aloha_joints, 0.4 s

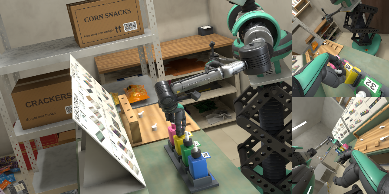R joints -27 12 -2 139 95 -80 14, 197 -6 183, -59 80 -1, 81 59 -1, 51, tips 15 14 124, 24 80 126, 6 80 125, -10 40 66, -21 39 60. L joints 76 88 -78 72 127 -95 -111, 366 526 129, 1 0 -100, 7 100 0, 24, tips 14 -27 124, 24 -65 125, 5 -67 125, -10 -43 56, -22 -41 51. Torso joints 256. Base. Camera 200 1676 707, 22 -91 -34, -97 -17 -17
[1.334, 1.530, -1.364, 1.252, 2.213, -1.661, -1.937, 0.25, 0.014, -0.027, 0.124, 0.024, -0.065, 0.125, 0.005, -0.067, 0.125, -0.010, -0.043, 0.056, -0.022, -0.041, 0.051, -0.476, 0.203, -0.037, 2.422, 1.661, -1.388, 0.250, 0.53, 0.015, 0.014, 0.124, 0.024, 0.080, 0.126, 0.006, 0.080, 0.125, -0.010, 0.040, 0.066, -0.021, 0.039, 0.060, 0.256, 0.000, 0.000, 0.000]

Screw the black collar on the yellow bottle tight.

[1.334, 1.517, -1.363, 1.238, 2.204, -1.676, -1.956, 0.11, 0.013, -0.031, 0.123, 0.024, -0.064, 0.124, 0.005, -0.066, 0.125, -0.010, -0.043, 0.056, -0.021, -0.041, 0.051, -0.474, 0.203, -0.039, 2.421, 1.659, -1.387, 0.251, 0.53, 0.015, 0.013, 0.124, 0.024, 0.080, 0.126, 0.006, 0.079, 0.125, -0.010, 0.040, 0.066, -0.021, 0.039, 0.060, 0.256, 0.000, 0.000, 0.000]
